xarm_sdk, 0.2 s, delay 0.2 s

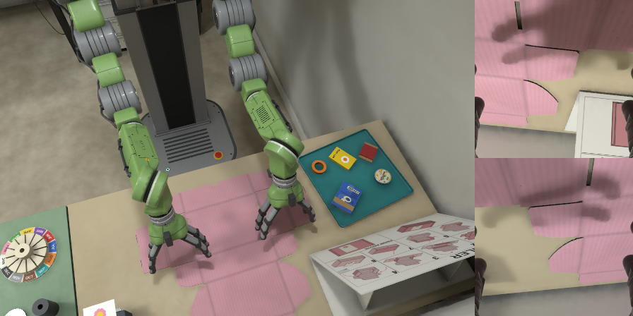R 735 -130 853, 42 4 -90, 4 100 6, 126, tips 18 -74 147, 18 74 147, -18 74 147, -18 -74 147. L 734 170 853, 42 -3 -91, -5 100 -6, 126, tips 18 74 147, 18 -74 147, -18 -74 147, -18 74 147. Base. Camera 1007 -65 1826, -46 15 -88, 31 95 1
right.set_servo_cartesian([735.0, -129.8, 852.5, 175.9, 24.9, 175.8])
right.set_gripper_position(850)
right.move_thumb(18.4, -73.9, 146.7)
right.move_index(18.4, 73.7, 146.7)
right.move_middle(-18.4, 73.7, 146.7)
right.move_ring(-18.4, -73.7, 146.7)
left.set_servo_cartesian([733.8, 170.4, 853.0, -176.2, 24.8, -175.5])
left.set_gripper_position(850)
left.move_thumb(18.4, 74.0, 146.6)
left.move_index(18.4, -74.1, 146.5)
left.move_middle(-18.4, -74.0, 146.6)
left.move_ring(-18.4, 74.0, 146.6)
base.move(0.0, 0.0, 0.0)

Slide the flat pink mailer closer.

right.set_servo_cartesian([759.5, -131.6, 816.7, 175.8, 25.0, 175.8])
right.move_ring(-18.4, -73.6, 146.7)
left.set_servo_cartesian([759.7, 169.6, 818.0, -175.6, 24.7, -175.2])
base.move(0.0, 0.1, 0.0)
